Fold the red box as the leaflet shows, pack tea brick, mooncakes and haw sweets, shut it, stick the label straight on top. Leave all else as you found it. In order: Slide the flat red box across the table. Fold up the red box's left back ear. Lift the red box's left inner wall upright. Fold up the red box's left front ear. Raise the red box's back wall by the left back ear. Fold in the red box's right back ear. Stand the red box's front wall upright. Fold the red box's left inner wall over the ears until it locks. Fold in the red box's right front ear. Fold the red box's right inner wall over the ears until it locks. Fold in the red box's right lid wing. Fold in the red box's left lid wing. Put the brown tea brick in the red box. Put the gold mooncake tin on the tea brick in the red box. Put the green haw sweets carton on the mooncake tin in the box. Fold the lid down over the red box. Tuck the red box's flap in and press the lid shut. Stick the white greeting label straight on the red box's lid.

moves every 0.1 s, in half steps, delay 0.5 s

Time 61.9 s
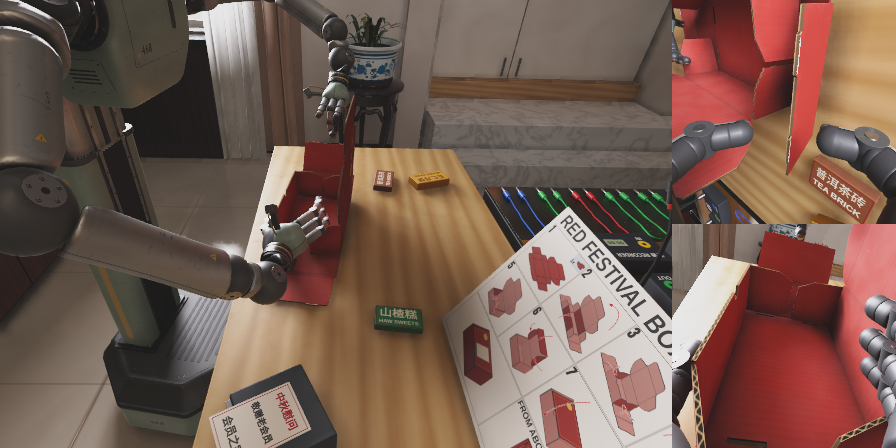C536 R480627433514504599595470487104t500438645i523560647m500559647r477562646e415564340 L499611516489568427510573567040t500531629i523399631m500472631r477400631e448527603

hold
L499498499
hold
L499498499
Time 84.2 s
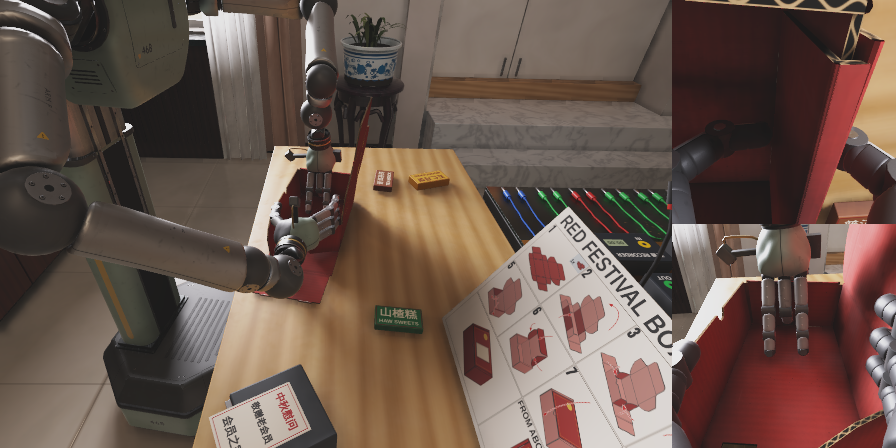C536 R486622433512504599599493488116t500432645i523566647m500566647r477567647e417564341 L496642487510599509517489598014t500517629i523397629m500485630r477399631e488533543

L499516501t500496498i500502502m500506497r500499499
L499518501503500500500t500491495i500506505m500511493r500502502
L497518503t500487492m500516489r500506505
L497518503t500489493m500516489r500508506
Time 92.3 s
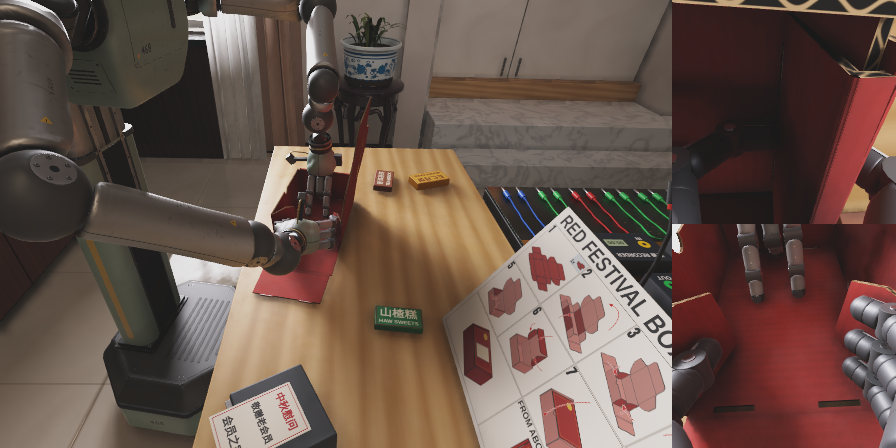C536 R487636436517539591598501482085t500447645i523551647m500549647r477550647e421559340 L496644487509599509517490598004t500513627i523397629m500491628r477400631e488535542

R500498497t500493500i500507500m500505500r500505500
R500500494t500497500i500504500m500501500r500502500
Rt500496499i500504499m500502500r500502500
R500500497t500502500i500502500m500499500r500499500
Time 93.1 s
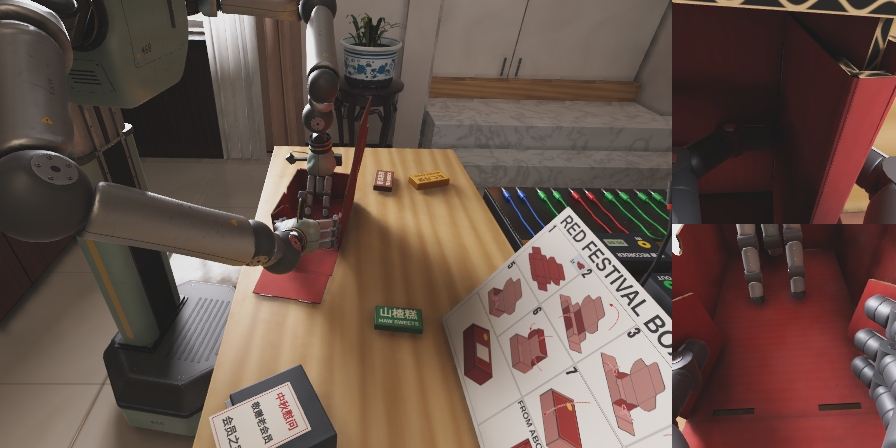C536 R488636436517539591598500482100t500438645i523560647m500556647r477556647e421559340 L496644487509599509517490598004t500513627i523397629m500491628r477400631e488535542

R494494460499500501500t500534495i500483501m500482500r500482500
R486486424496500498500i500486500m500485499r500486499
R482478417491494490500t500509498i500491499m500493499
R482474431486488481500t500484502i500499498m500501499r500501499
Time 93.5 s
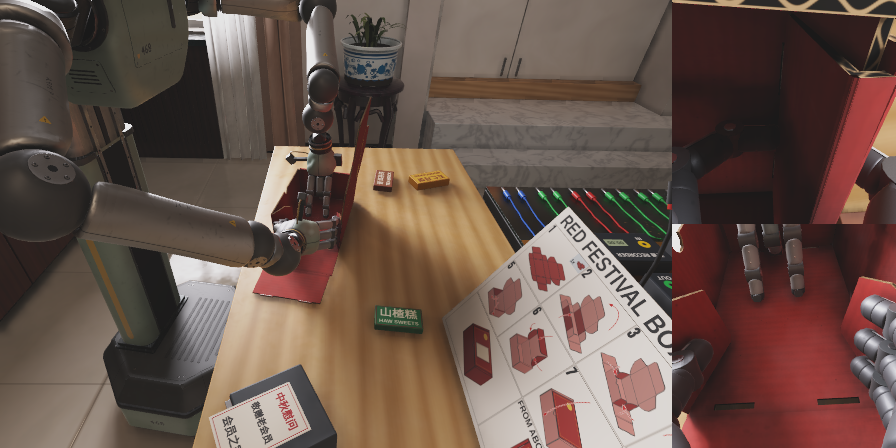C536 R487636435517539591598500482095t500443645i523556647m500555647r477555647e421558340 L496644487509599509517490598004t500513627i523397629m500491628r477400631e488535542

R484472440480484475500t500478503i500505499m500507500r500507500e480450478
R490480461485488484500t500478502i500509500m500510500r500510500
R496492490495496494500t500483500i500511500m500512500r500511500
Rt500487500i500510500m500510500r500510500
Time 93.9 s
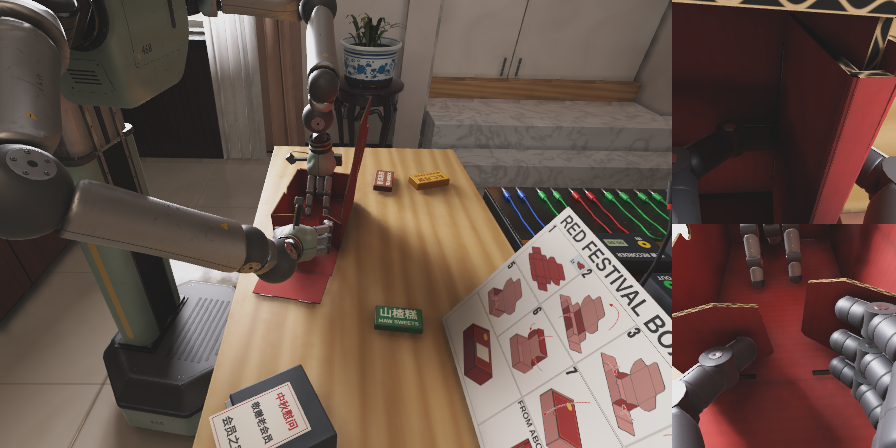C536 R486635426517540590598500482044t500475643i523540648m500537647r477538647e417555337 L496644487509599509517490598004t500513627i523397629m500491628r477400631e488535542

hold
hold
R495494488496498496500
R490488477489492488500
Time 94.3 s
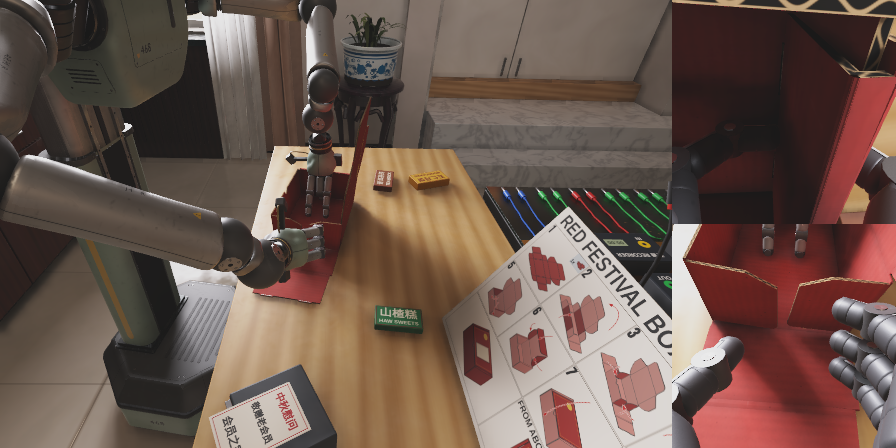C536 R482630413515548586598484491062t500460645i523541647m500541647r477541647e411546332 L496644487509599509517490598004t500513627i523397629m500491628r477400631e488535542

R486484469479480476500
R485482468469470468500
R484480466464466465500
R482480468464466465500
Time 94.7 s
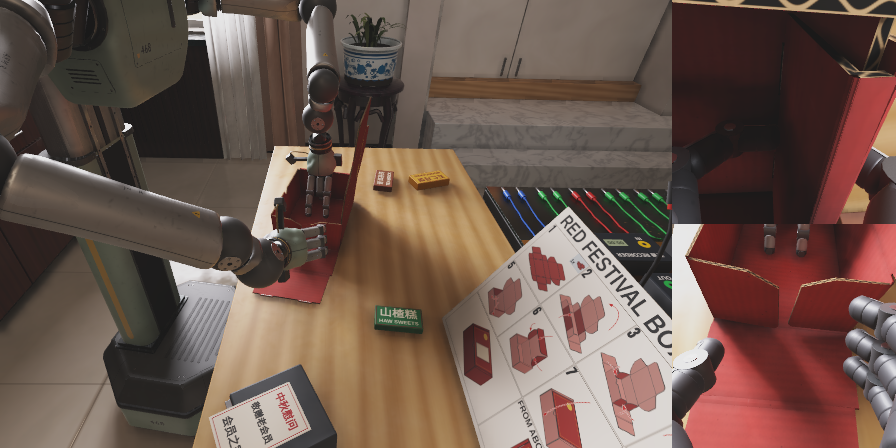C536 R482630413516548586598483492083t500449645i523550647m500550647r477550647e411545332 L496644487509599509517490598004t500513627i523397629m500491628r477400631e488535542

R482482468464466465500
R483484469467468468500
R490490482478480482500
R498496494492492494500
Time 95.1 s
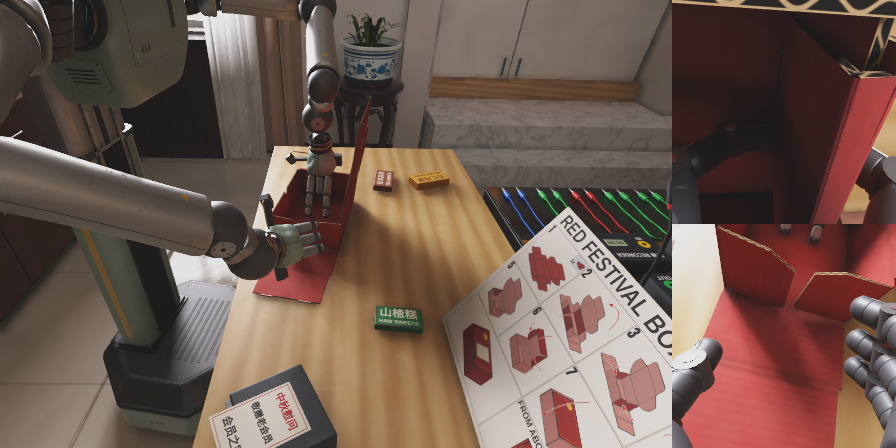C536 R479627406513559580594467509085t500448645i523551647m500550647r477551647e408540330 L496644487509599509517490598004t500513627i523397629m500491628r477400631e488535542

hold
hold
hold
Rt500496501i500508500m500504501r500508500
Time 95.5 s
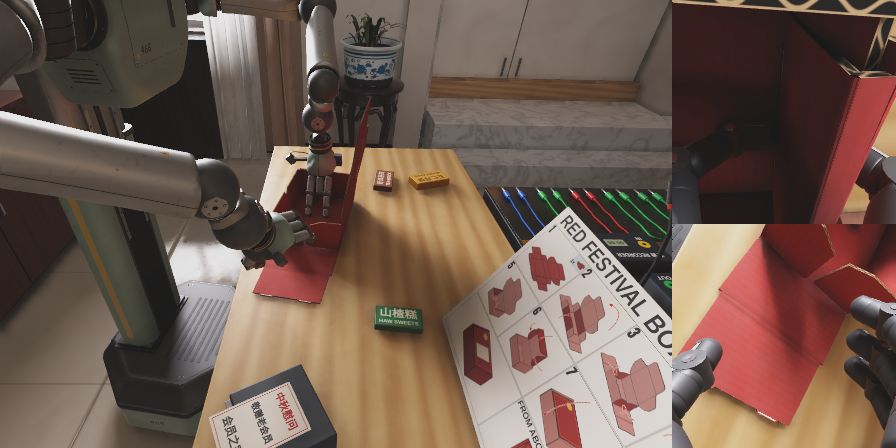C536 R475623399512575565577451541085t500448645i523551647m500550647r477551647e404533328 L496644487509599509517490598004t500513627i523397629m500491628r477400631e488535542

Rt500489502i500521498m500511501r500521498
Rt500481501i500538491m500518501r500542489
Rt500483500i500539487m500519499r500541485
Ri500528487r500526488
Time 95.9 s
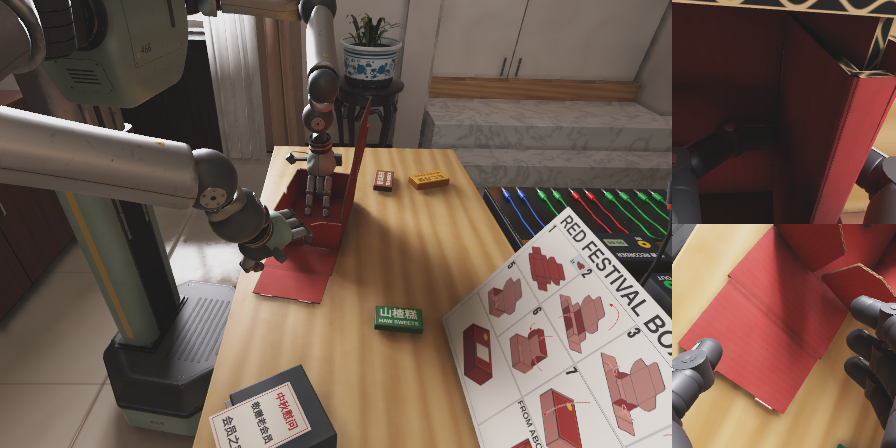C536 R475623398512577563574451546085t500448645i523551647m500550647r477551647e403533328 L496644487509599509517490598004t500513627i523397629m500491628r477400631e488535542

Rt500492498i500514491r500512492
Ri500507494r500507494
Ri500504496
Rt500501500i500506495m500498500
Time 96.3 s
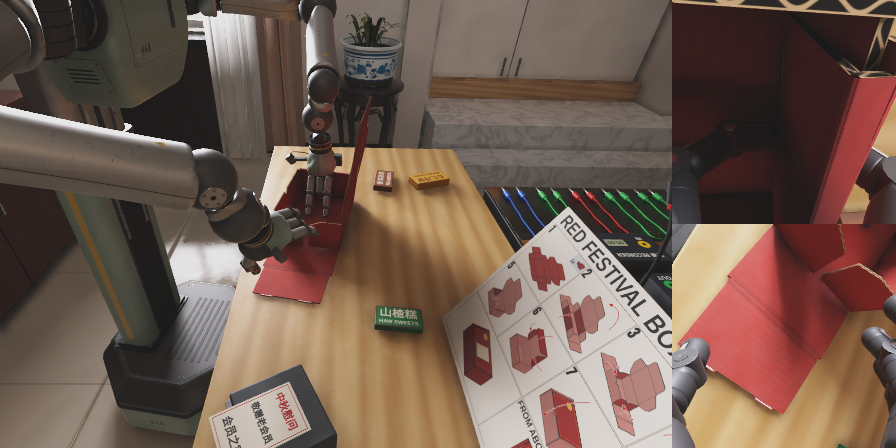C536 R475623398512577563574451546112t500435647i523578643m500565648r477580643e403533328 L496644487509599509517490598004t500513627i523397629m500491628r477400631e488535542

R501500501495494497500t500503501m500496502r500501499
R504500502489486494500t500507502i500502498m500489503r500497503
R505500503488484495500t500502500i500503497m500498500r500501500
R505502503488484495500t500501500i500502498m500499500
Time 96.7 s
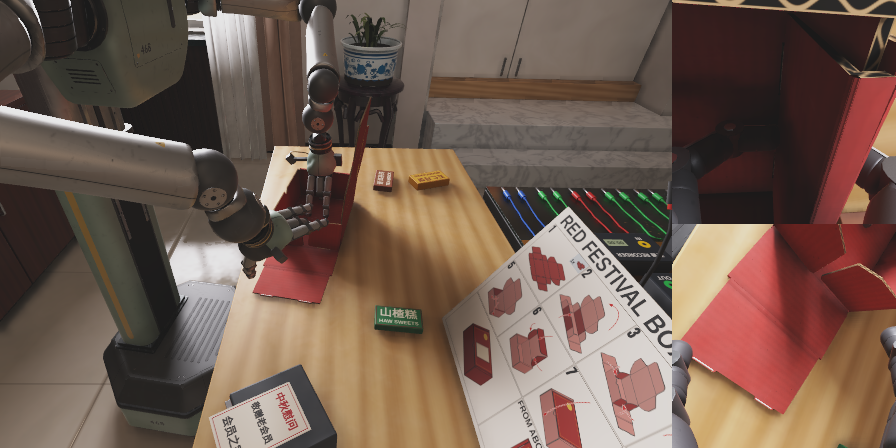C536 R475623398512577563574451546126t500426645i523597634m500573647r477600631e403533328 L496644487509599509517490598004t500513627i523397629m500491628r477400631e488535542

R505502503488484492500t500505501i500499501m500493501r500498501
R504502502488484492500t500501499i500501499m500501498r500500499
R504502502488482495500t500503499m500500498
R504502502488482495500t500502499m500501498
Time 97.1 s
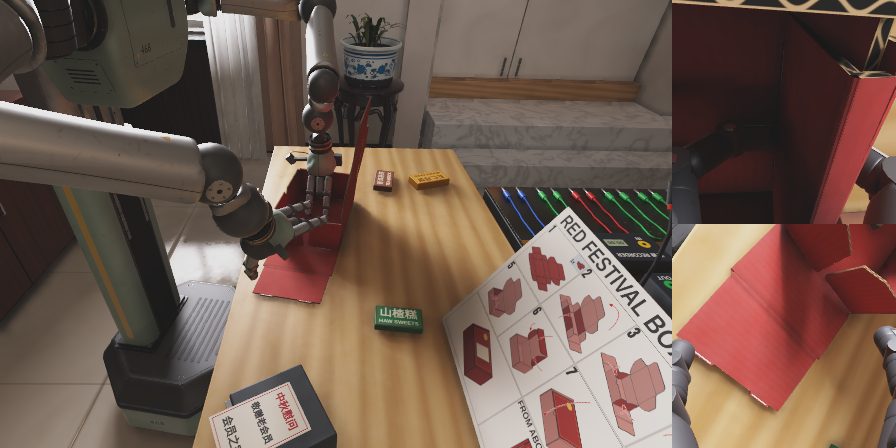C536 R476623398510580560570451553120t500429646i523600631m500567649r477601630e405533328 L496644487509599509517490598004t500513627i523397629m500491628r477400631e488535542

R507502502486484493500t500503499m500497499e528490507
R505502503486484493500t500503500m500496500
R504502502486484493500t500504500m500496500
R504502502488484495500m500495500
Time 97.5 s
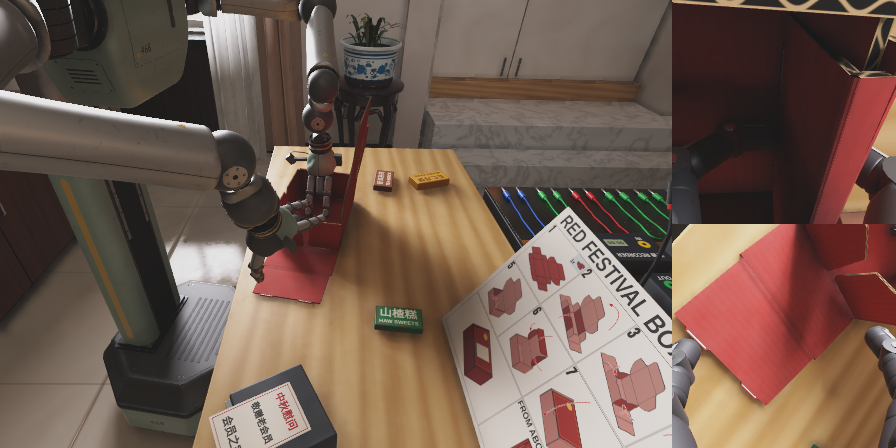C536 R476624398507584553560454565115t500432646i523601630m500564648r477598633e409532329 L496644487509599509517490598004t500513627i523397629m500491628r477400631e488535542

R504502502489484494500t500503500
R504502502488484492500t500504500m500495500
R504502502486484493500t500507499m500495500
R505502503486484493500t500504499m500495500
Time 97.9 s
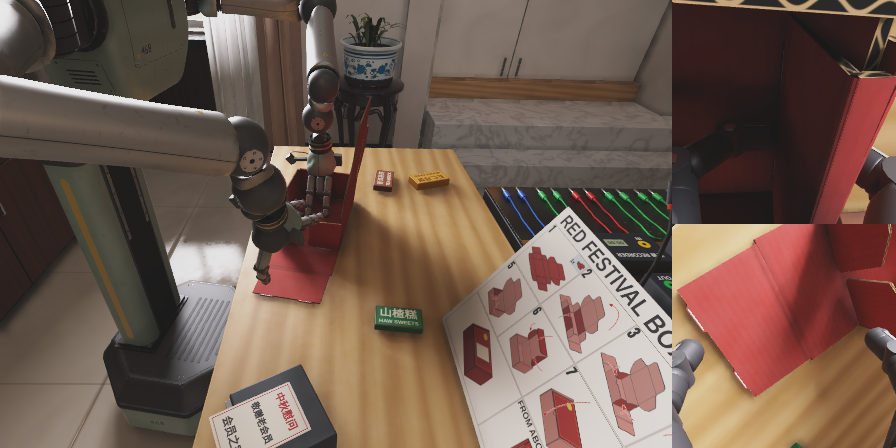C536 R478624398505589546549458577110t500435645i523603629m500562647r477598633e414531331 L496644487509599509517490598004t500513627i523397629m500491628r477400631e488535542

R505502503488484495500t500505500m500495500
R504502502488484495500m500495500
R504502502489484494500t500506500m500495500
R503504500489486494500t500504500m500495500
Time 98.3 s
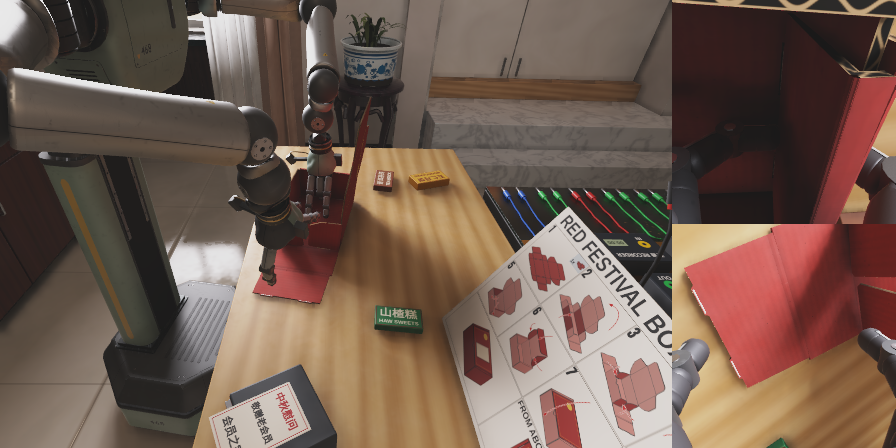C536 R478625397504593538537464586100t500439646i523603629m500557647r477598633e418530332 L496644487509599509517490598004t500513627i523397629m500491628r477400631e488535542

R501510499492492497500t500506500m500495500
R500516497494498500500t500504500m500495500
R499520493496500501500t500506500m500495499
R499520493496500501500t500504500m500495497
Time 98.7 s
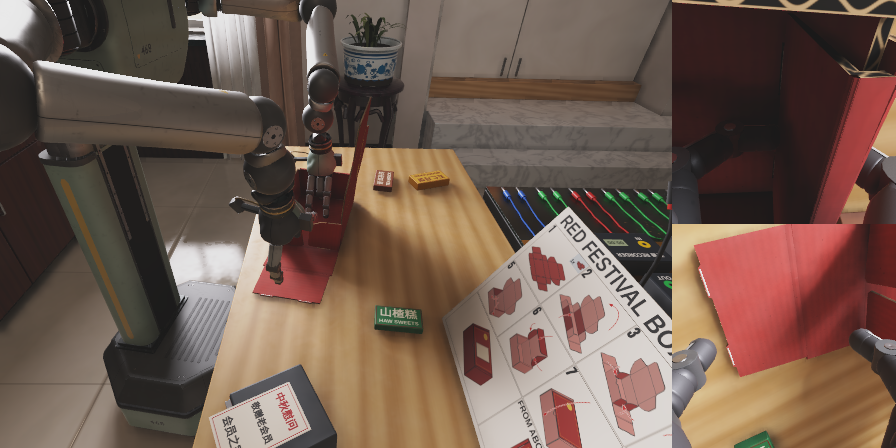C536 R480626398504596529524471593090t500444645i523603629m500551647r477598633e423529334 L496644487509599509517490598004t500513627i523397629m500491628r477400631e488535542

R498520494t500506498m500495496
R499520496497500500500t500504499m500496494
R500520494494500500500t500506494m500497494
R500520494t500503496m500496493
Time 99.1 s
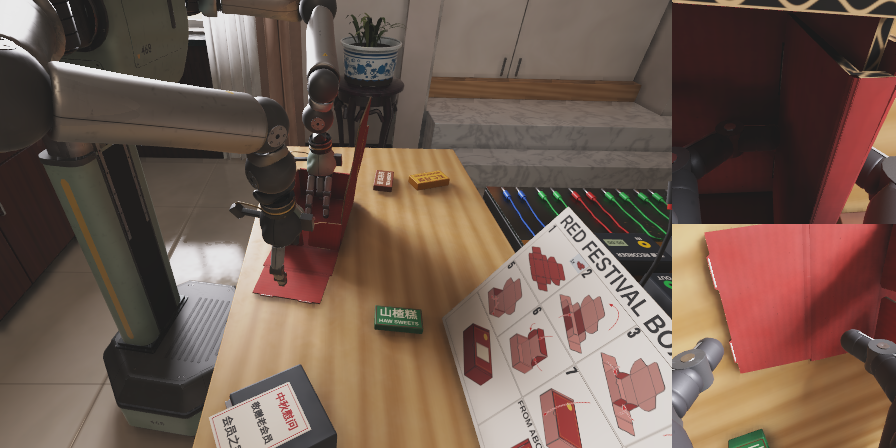C536 R480628397504597524518476595079t500449645i523603629m500546647r477598633e425529335 L496644487509599509517490598004t500513627i523397629m500491628r477400631e488535542

R498520494497500500500t500505493m500497494
R499520493496500501500t500505493m500496494
R499518493m500497495e511500506
R499520496497500500500t500504493m500496496
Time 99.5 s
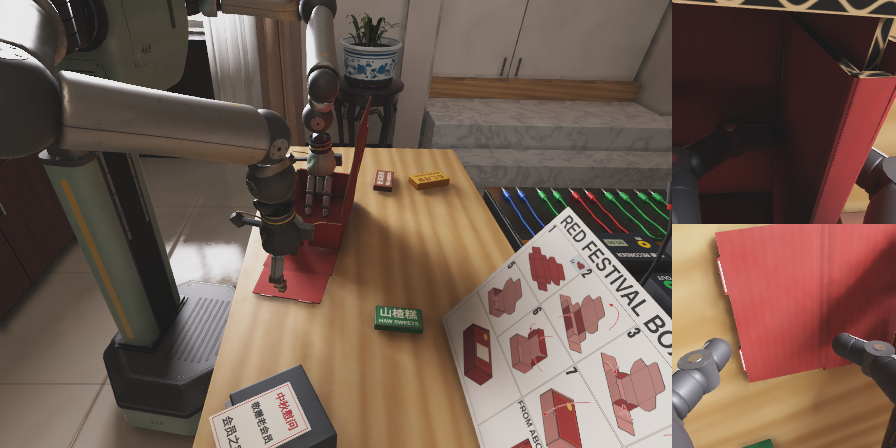C536 R479633395504598521518478596066t500455644i523603629m500539641r477598633e426531336 L496644487509599509517490598004t500513627i523397629m500491628r477400631e488535542

R499526496497500500500t500502496m500496498
R499532496t500502496m500496499
R500536497t500502497
R501536499t500503498
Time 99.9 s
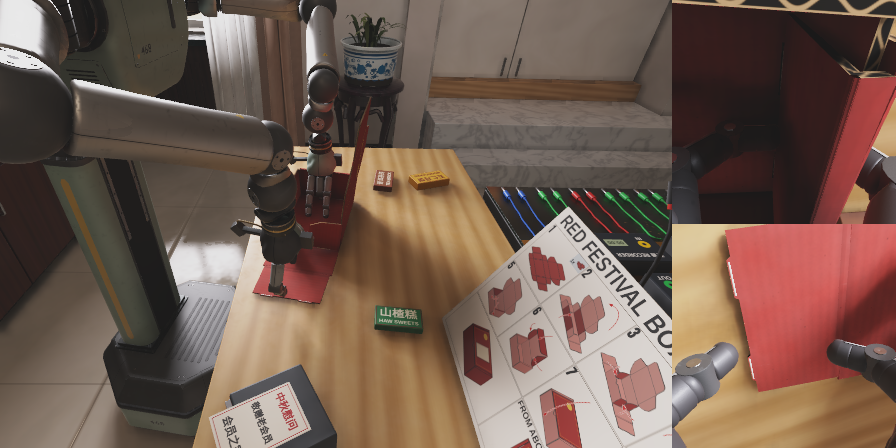C536 R479637393503598519518481596055t500462637i523603629m500534634r477598633e428533337 L496644487509599509517490598004t500513627i523397629m500491628r477400631e488535542

R500522500t500504500
Rt500501502i500499501m500496499r500504496
Rt500502502i500500501m500501500
Rt500502502m500501500
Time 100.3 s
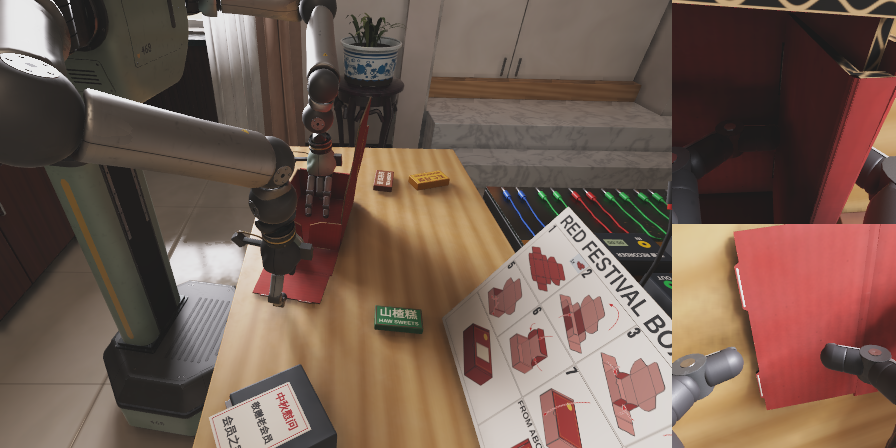C536 R479644392503598517518482597046t500465630i523603629m500530631r477598633e429534338 L496644487509599509517490598004t500513627i523397629m500491628r477400631e488535542

R500506506r500506494
R501504513
R502504520t500501502i500501499
R503504524r500504496
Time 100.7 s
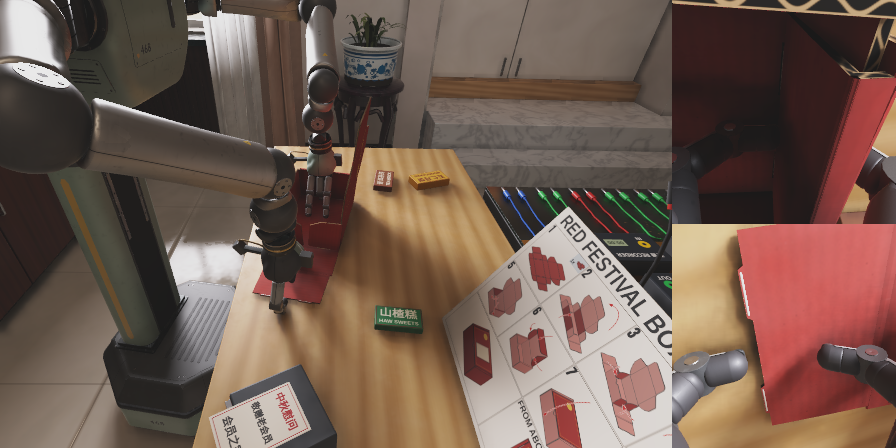C536 R479647392503599517519483597041t500468628i523602629m500527630r477598633e430536338 L496644487509599509517490598004t500513627i523397629m500491628r477400631e488535542

R503502521t500500502
R502496520t500502502
R500488516
R502478514t500506500
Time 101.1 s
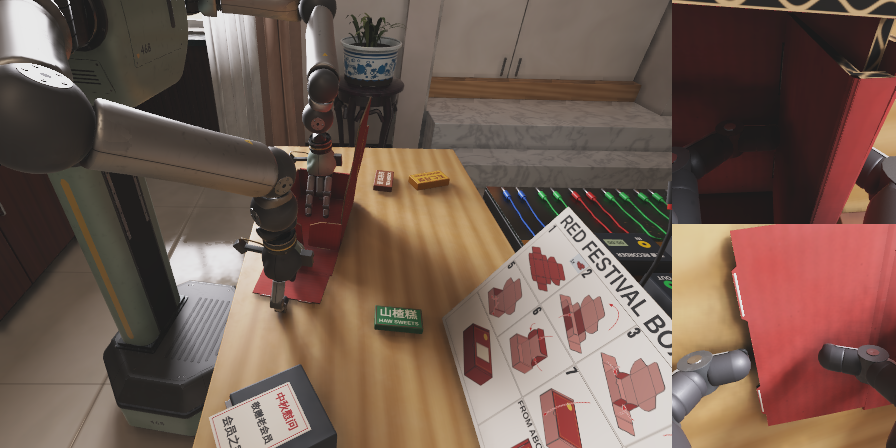C536 R479647393503599516518483597041t500470628i523601631m500529630r477599632e430536339 L496644487509599509517490598004t500513627i523397629m500491628r477400631e488535542

R502470514t500508498r500504496
R502464520t500510497
R503460527t500511496
R506456537t500513495e515480508
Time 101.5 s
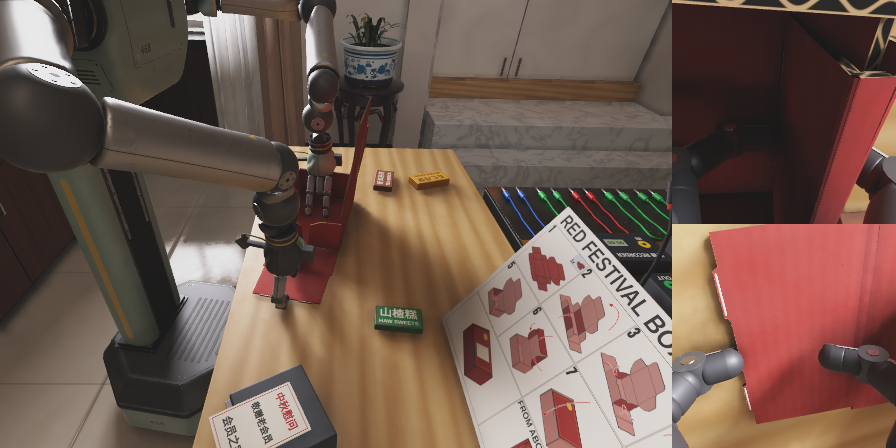C536 R480646395503599516519484597046t500465631i523601630m500529630r477598633e432537340 L496644487509599509517490598004t500513627i523397629m500491628r477400631e488535542

R507454547t500515495r500504496e522480513
R510456563t500516494e531484520
R510464566t500517495e533486522
R503486521507500499500t500515497e499496499 L497522503
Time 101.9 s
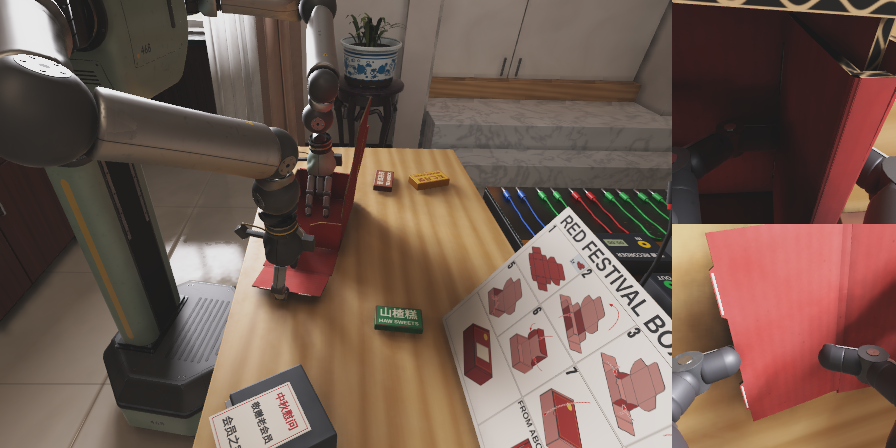C536 R480640396503599516519483597048t500463632i523601630m500529630r477598633e431534339 L496644487509599509517490598004t500513627i523397629m500491628r477400631e488535542

R492506461507500499500r500506494
R487520437510500499500t500503501
R488534441511500498500t500494503r500504496 L497522505
R491548454509500498500t500491503r500504496
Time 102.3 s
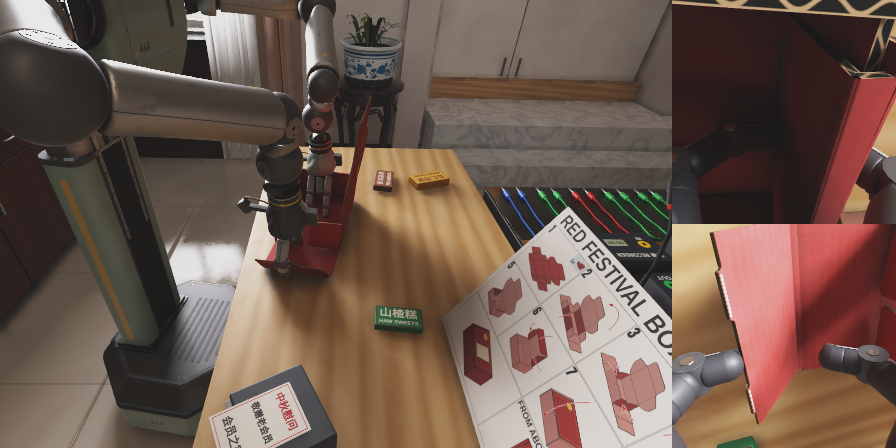C536 R481629404503599516519484597042t500469627i523601630m500529630r477598633e435530341 L496644487509599509517490598004t500513628i523397629m500491628r477400631e488534542

R495552470506500498500t500491502
R498554486t500494501r500504496
R500550500
R503532524496500501500
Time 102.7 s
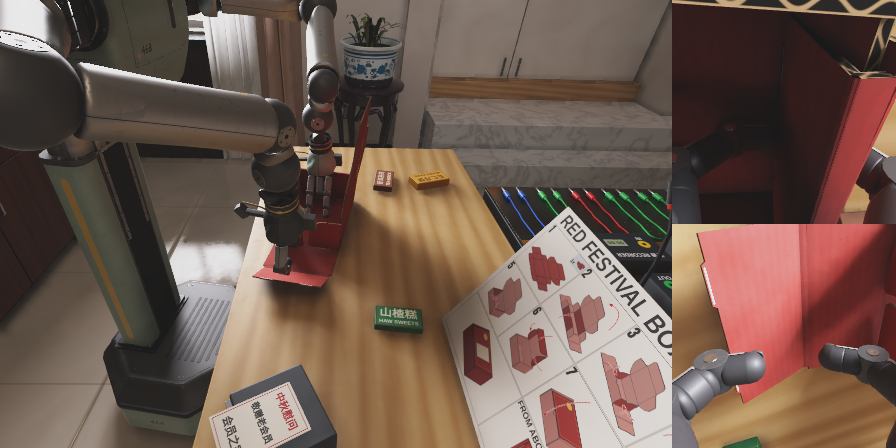C536 R480632398504598521518478596032t500479626i523601630m500529630r477599632e430530338 L496644487509599509517490598004t500513627i523397629m500491628r477400631e488535542

R507508544491500502500t500501500m500498500e544504525
R510490545484500503500i500502498r500504496e557494535
R506480534477500504500e561486539
R502484520483500502500e541490528
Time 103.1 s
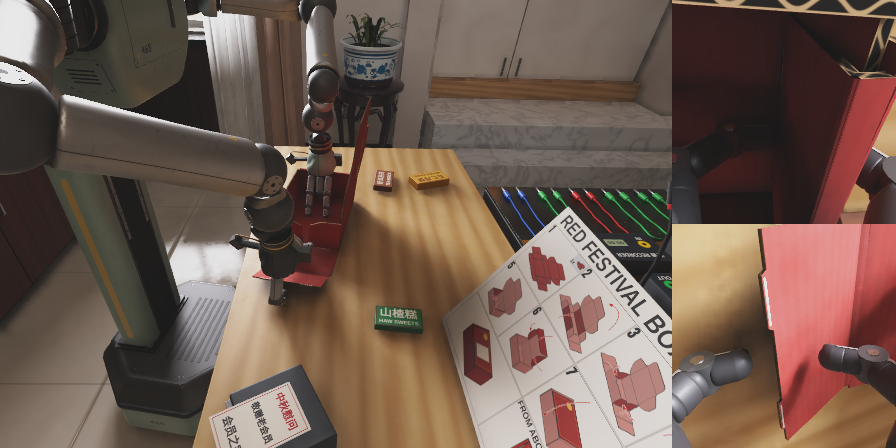C536 R479643392505597525518474595040t500471628i523601630m500529630r477598633e424535335 L496644487509599509517490598004t500513627i523397629m500491628r477400631e488535542

R501492504493500501500e516498512
Rr500506494
hold
hold
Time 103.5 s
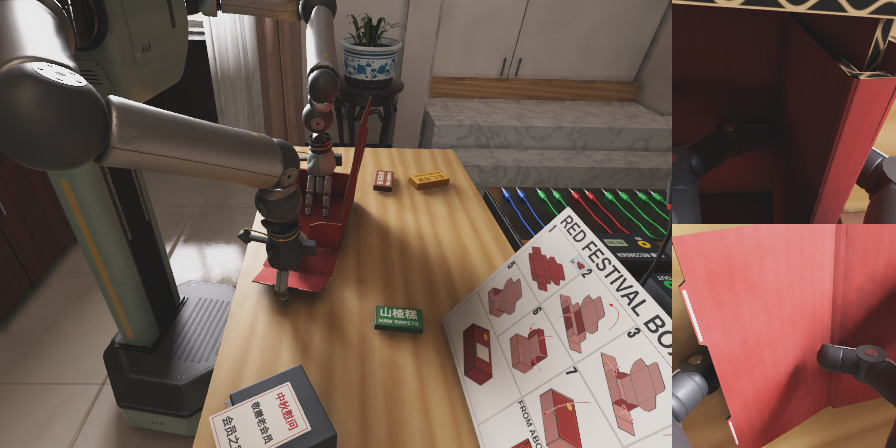C536 R480645400503599517519483597039t500471628i523601631m500527630r477598633e433536340 L496644487509599509517490598004t500513627i523397629m500491628r477400631e488535542

R501490507489500502500t500501500i500502498m500499500r500504496
R502482514479500503500m500498500r500503497
R503478519474500504500t500504499i500499500m500494498r500502499
R502480520474500507500t500506498i500497503m500491497r500498501
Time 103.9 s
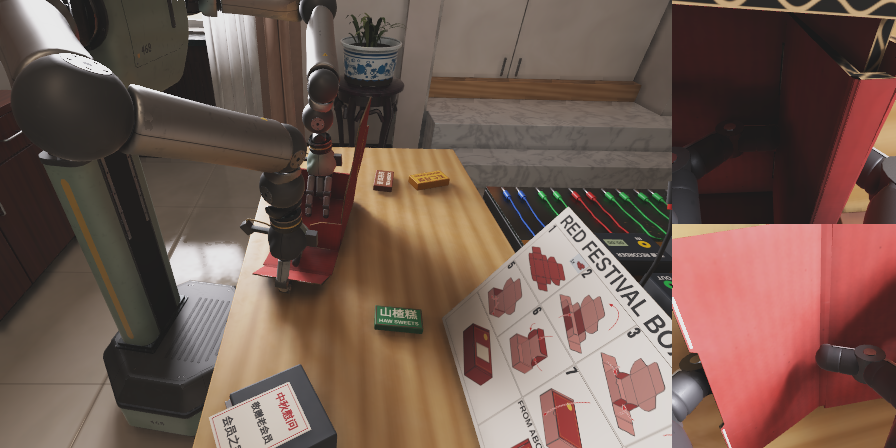C536 R481643401502599511519489598038t500471629i523601631m500527630r477598633e438535344 L496644487509599509517490598004t500513627i523397629m500491628r477400631e488535542

R503484521477500504500t500508497i500494504m500489495r500496503e558486563
R503486521480500504500t500505498i500494505m500493497r500494505e552478558
R503490521484500503500t500505498i500493505m500495498r500493505e545482557
R503492519487500503500t500502500i500493504m500500501r500493505e535486549
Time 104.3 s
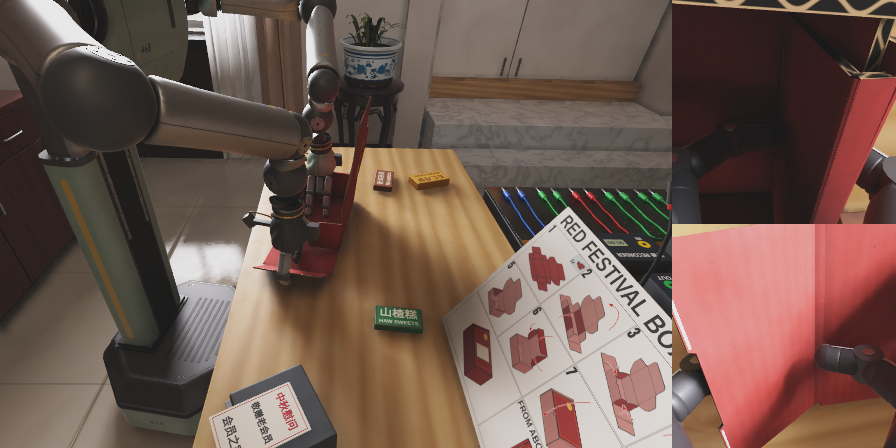C536 R481641402501600501519499598037t500471629i523600631m500526630r477599633e443534347 L496644487509599509517490598004t500513627i523397629m500491628r477400631e488535542

R503496516491500502500t500502499i500494504m500499500r500494504e526486538
R502502511496500501500t500503499i500495503m500499500r500494504e521488530
R501502507t500509498i500494503m500492498e514488519
Rt500510498i500497502m500491498e509488510
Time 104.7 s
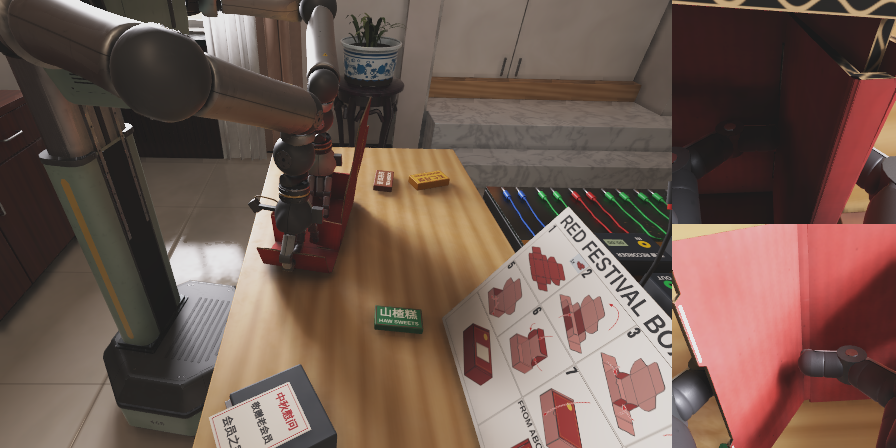C536 R481637406497599485518515597021t500477627i523593637m500516626r477595636e454530359 L496644487509599509517490598004t500513627i523397629m500491628r477400631e488535542

R500500503500500500500t500509498i500497501r500499500
Rt500508498i500497501m500494499
Rt500507499i500499500m500495500
Rt500507499i500497501m500495500r500497501
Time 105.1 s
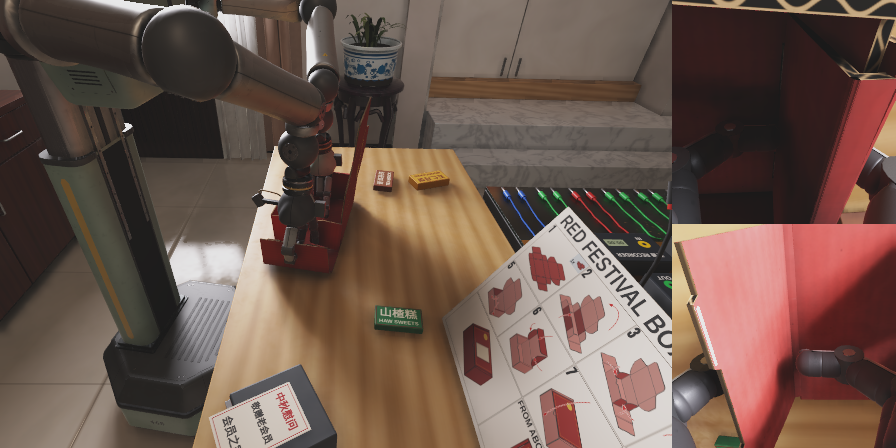C536 R482637408496598480518521596018t500478627i523586642m500514626r477587641e460527367 L496644487509599509517490598004t500513627i523397628m500491628r477400631e488535542

Rt500507498i500497501m500495499r500496502
R500500503t500508497m500493497r500496502
Rt500508497m500492497r500496502
Rm500491496
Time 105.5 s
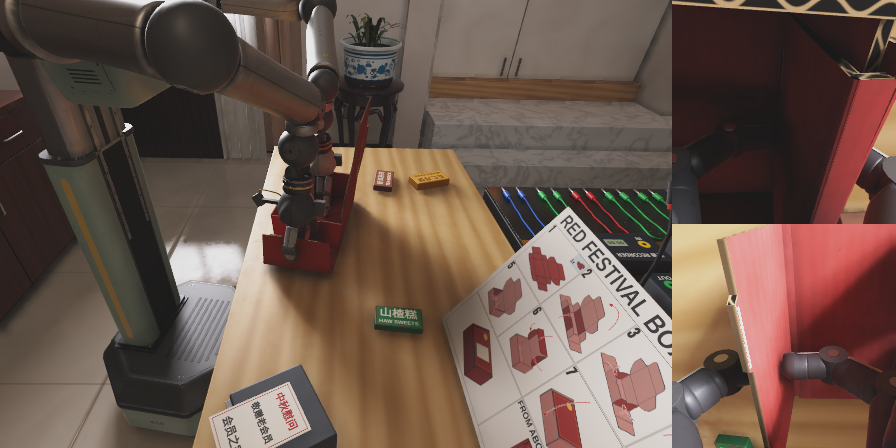C536 R482637408496598479518521596001t500486626i523581644m500505624r477584642e461525368 L496644487509599509517490598004t500513627i523397629m500491628r477400631e488535542

Rt500508496
Rm500490495
Rm500490494r500499500
hold
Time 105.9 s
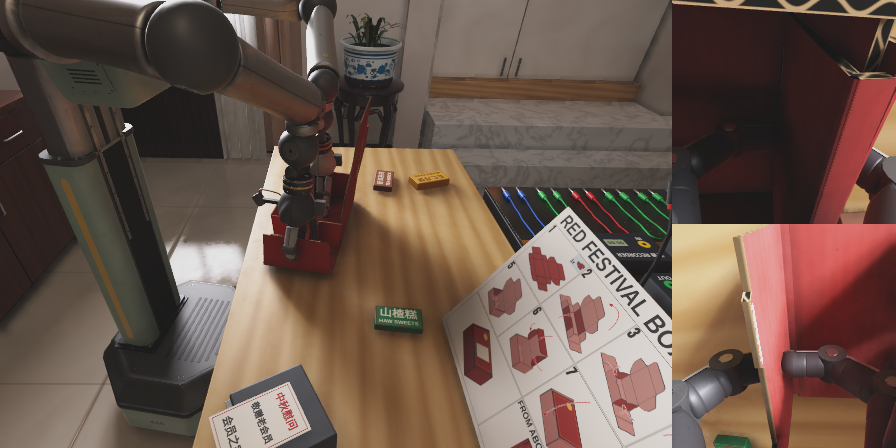C536 R482637409496598480518521596000t500489627i523578645m500506627r477580644e461525368 L496644487509599509517490598004t500513627i523397629m500491628r477400631e488535542

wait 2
R502480514
R505460530e513468523
R507456542501500499500e516452534 L497520505
R508462552504500499500e514464531
R509470556507500499500t500508496m500489493e511482525 L497522503
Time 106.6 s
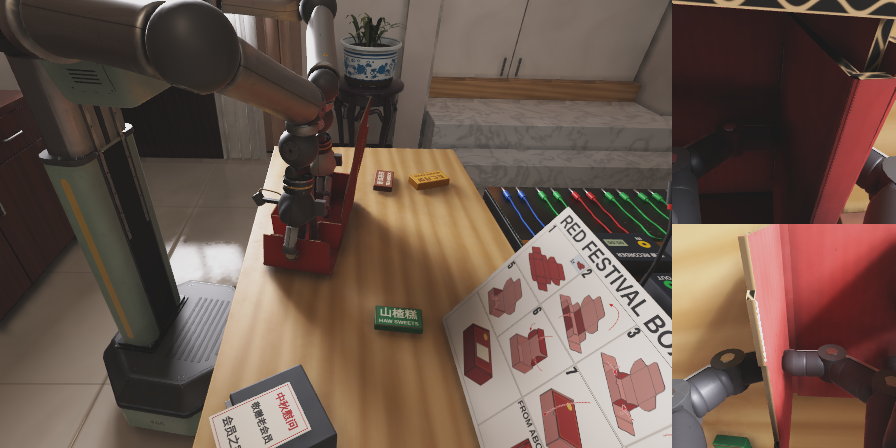C536 R482637409496598480518521596000t500489628i523578645m500506627r477577645e461525368 L496644487509599509517490598004t500513627i523397629m500491628r477400631e488535542

R509476559508500501500e511488525
R510484563507500499500m500486490e516478542
R512494564506500498500e518480554
R512502564503500500500t500508497m500483486
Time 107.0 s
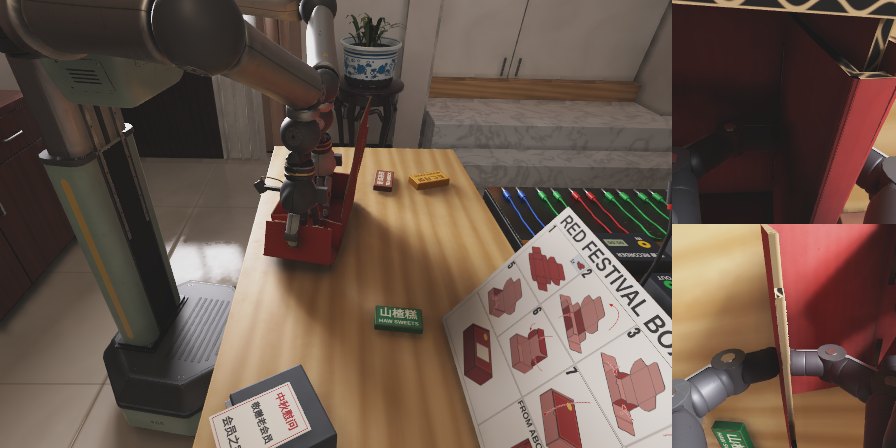C536 R483630413496598480518520596000t500489628i523577645m500506628r477577645e463520372 L496644487509599509517490598004t500513627i523397629m500491628r477400631e488534542

R511506560t500506499m500485489
R505506533503500500500t500501501m500493496
R501504501507500499500t500499502m500498500
R497500484509500498500t500498502m500499500
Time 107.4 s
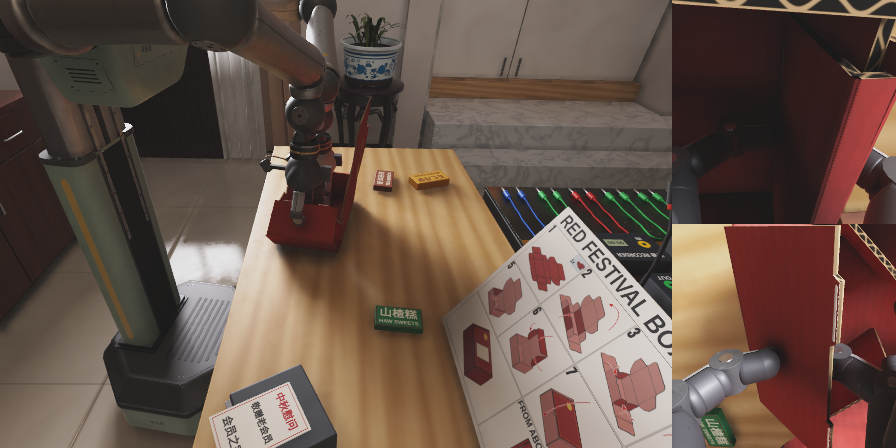C536 R485624425497599484519516597004t500488627i523577645m500510632r477577645e466515379 L496644487509599509517490598004t500513627i523397628m500491628r477400631e488535542

R497498481509500498500
R497496484509500498500t500498502m500500499 L497522505
R497494481509500498500t500497502m500501499
R495488470510500499500t500492503i500505498m500506498r500505498
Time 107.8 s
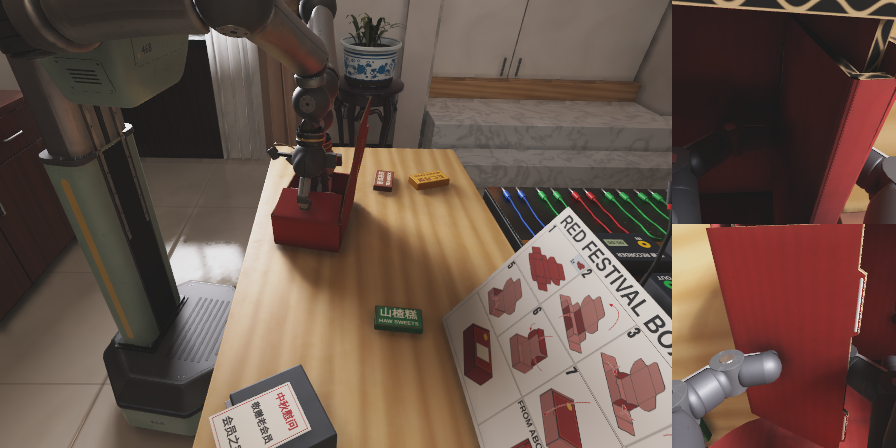C536 R487623436497599484519516597006t500489625i523577645m500513633r477577645e469514389 L496644487509599509517490598004t500513627i523397628m500491628r477400631e488535542

R494482460514500498500t500494503i500511495m500503498r500510495
R493478456521500497500t500491503i500512493m500504499r500512493
R493478456526500496500i500514492m500501499r500513492
R493480458529500496500t500491501i500513491m500503499r500514491e429500405
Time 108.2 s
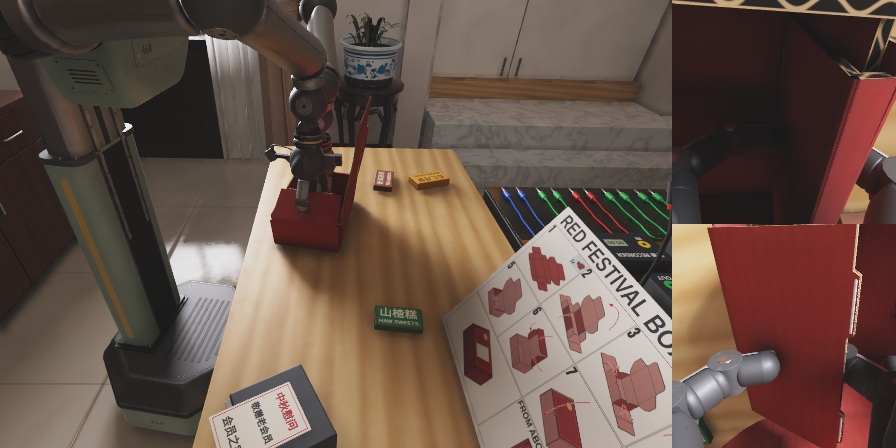C536 R487622433498599489519511598008t500488625i523577645m500513634r477577645e466513382 L496644487509599509517490598004t500513627i523397628m500491628r477400631e488535542

R493482458533500495500t500498500i500511492m500501499r500512492
R492486451542500493500t500498500m500504500r500508494
R489494443550500490500i500505495m500502500r500504496
R488498438555500489500t500497500i500506494m500505500
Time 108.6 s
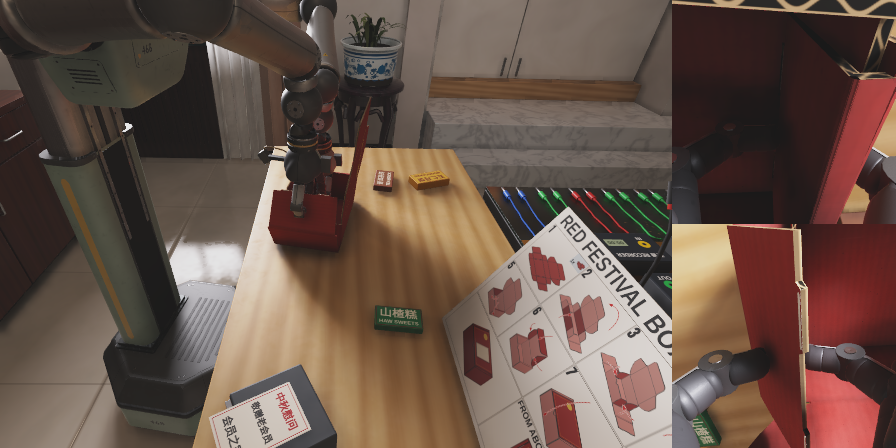C536 R485619426500600500519500598018t500481628i523586641m500517632r477585641e458512367 L496644487509599509517490598004t500513627i523397628m500491628r477400631e488535542

R489502443556500491500t500499500i500504496m500501500r500503497
R493510450552500492500t500496500m500504500
R495516459546500491500t500498500m500501500r500504496
R495520467543500491500t500495500m500505500r500504496
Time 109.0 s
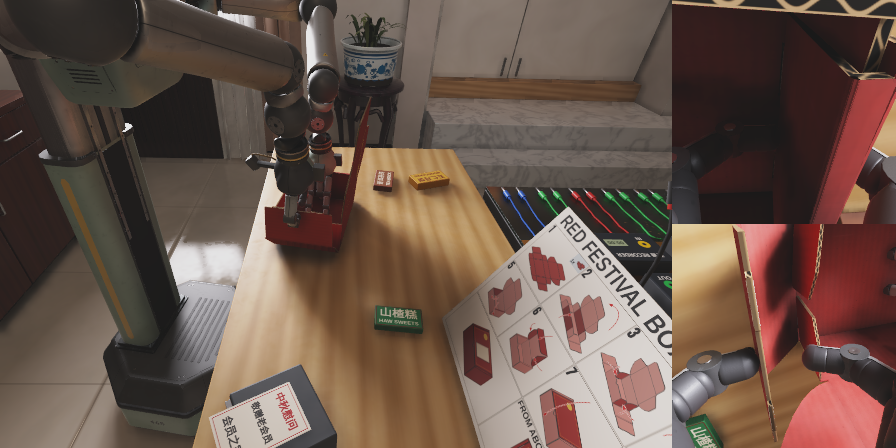C536 R484615417505597526518474595026t500476629i523597634m500519631r477600631e439515345 L496644487509599509517490598004t500513627i523397628m500491628r477400631e488535542

R495520470542500493500t500493501m500507500
R496514480526500496500m500507500
Rt500496500i500504497
Rt500499500
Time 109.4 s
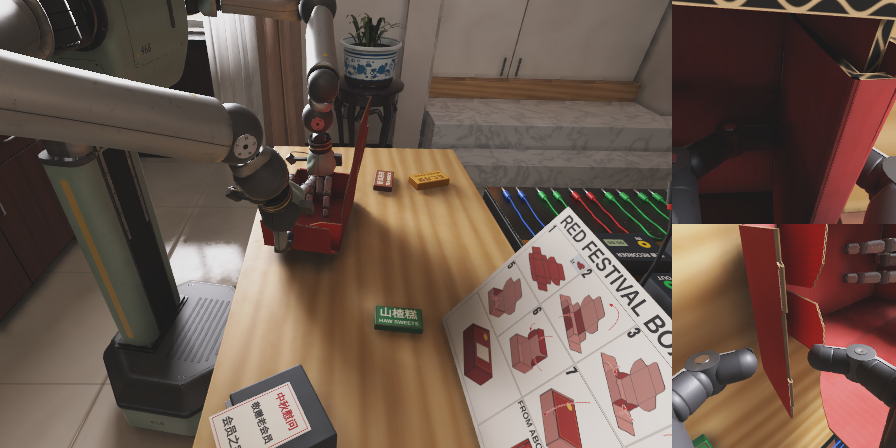C536 R481615405511578562515437577031t500474629i523597634m500522631r477600632e412525330 L496644487509599509517490598004t500513627i523397628m500491628r477400631e488535542

hold
R500504500501500499500t500499501i500504496m500502501
R500528494514500498500m500502501e515516505
R501552492529500496500t500498502i500504497e526536512
